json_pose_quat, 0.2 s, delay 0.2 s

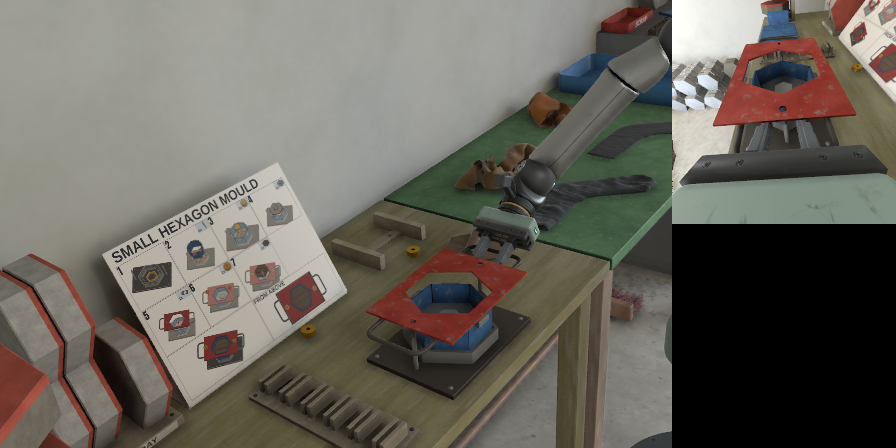R 326 -370 894, 88 0 -47, 0 -100 0, 34. Base. Camera 1370 288 1660, -63 -62 -46, -65 75 -11
{"arm": {"position": [0.326, -0.370, 0.894], "rotation": [0.000, -0.857, -0.002, -0.515], "gripper": 0.034}, "base": [0.000, 0.000, 0.000]}

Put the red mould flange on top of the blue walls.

{"arm": {"position": [0.324, -0.370, 0.881], "rotation": [0.000, -0.846, -0.002, -0.534]}}
